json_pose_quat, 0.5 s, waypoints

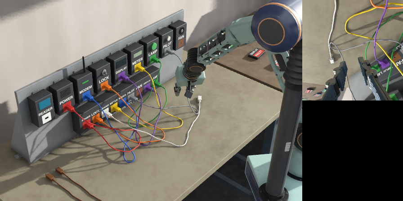R 489 310 143, 56 4 -83, -6 100 1, 32. Base. Camera -1042 616 1209, 81 -9 -58, -12 -99 0
{"arm": {"position": [0.489, 0.310, 0.143], "rotation": [0.293, -0.027, 0.956, 0.012], "gripper": 0.032}, "base": [0.000, 0.000, 0.000]}

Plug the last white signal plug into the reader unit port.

{"arm": {"position": [0.576, 0.224, 0.083], "rotation": [0.297, 0.087, 0.951, -0.026]}}
